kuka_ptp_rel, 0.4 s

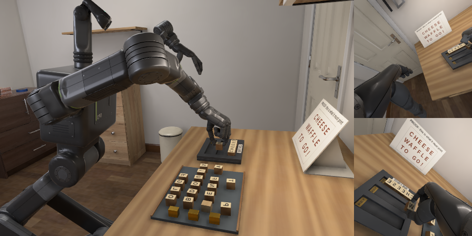R joints 121 13 -117 102 -111 71 -75, 530 -10 65, 0 0 -100, 99 -17 0, 10, tips 15 29 124, 15 63 126, 7 44 68, -10 41 61, -22 40 55. L joints 124 77 -70 123 92 -98 47, 390 320 282, 0 0 -100, -100 0 0, 96, tips 15 12 123, 21 -106 124, 4 -106 125, -13 -107 122, -28 -104 102. Torso joints 192. Base. Camera 508 -850 406, -14 95 -28, 99 14 -5

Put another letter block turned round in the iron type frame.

R: PTP_REL {A1 -2.01, A2 -0.49, A3 -1.27, A4 -0.30, A5 -2.29, A6 -0.62, A7 1.80}
R: GRIP(0.0)
R: SET_thumb({thumb_x 0.3, thumb_y -1.0, thumb_z 0.6})
R: SET_index({index_x -0.2, index_y 0.8, index_z 0.9})
R: SET_middle({middle_x 0.1, middle_y 0.1, middle_z -2.6})
R: SET_ring({ring_x 0.1, ring_y 0.9, ring_z -2.3})
R: SET_little({little_x -0.3, little_y 1.0, little_z -2.0})
